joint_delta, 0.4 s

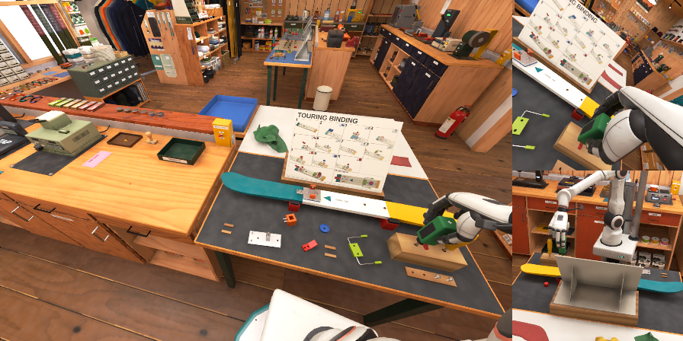R joints 44 -7 121 24 56 -89, 466 -231 178, -1 0 -100, 99 13 -1, 35, tips 21 39 176, 33 96 178, 9 96 178, -14 57 85, -30 57 77. Torso joints 472. Base. Camera 17 185 700, 66 25 -70, 36 -93 0

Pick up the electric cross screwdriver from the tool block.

R500484467460546526485t505540485i497479494m499480492r499501495l500502496 B500500500
